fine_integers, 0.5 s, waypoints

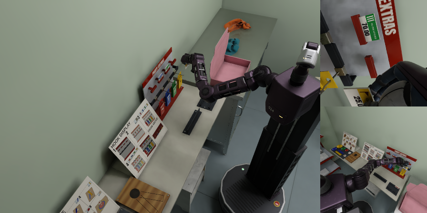R 151 -715 323, -46 -35 -82, 50 -86 9, 0, tips 13 33 104, 20 45 105, 5 44 106, -8 35 48, -18 35 43. Base. Camera 1028 447 1527, -32 -58 -75, -84 54 -6
15104,-71507,32348,27062,6865,-8097,0,1255,3307,10444,1980,4479,10529,458,4406,10555,-805,3491,4757,-1802,3469,4346,0,0,0

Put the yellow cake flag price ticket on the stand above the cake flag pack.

19031,-79702,36113,27001,6857,-8111,0,1383,4289,10166,1873,3997,10352,441,3900,10319,-886,3566,4682,-1793,3541,4273,10,-7,2
